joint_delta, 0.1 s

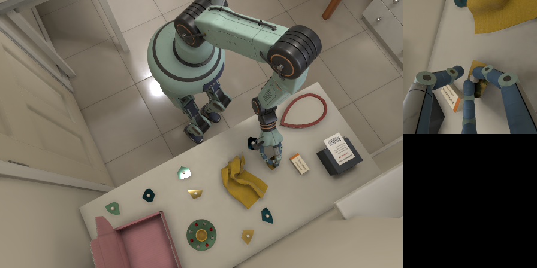R joints 3 48 130 -153 57 4, 478 -124 808, 67 -42 -61, -51 34 -79, 15, tips 0 -19 147, 13 6 146, -12 5 145. Torso joints 283. Base. Camera 365 -456 1933, -16 20 -97, 78 63 0

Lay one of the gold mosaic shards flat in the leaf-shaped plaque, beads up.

R500478510505489493485t500501499i493499497m506499498 B500500500
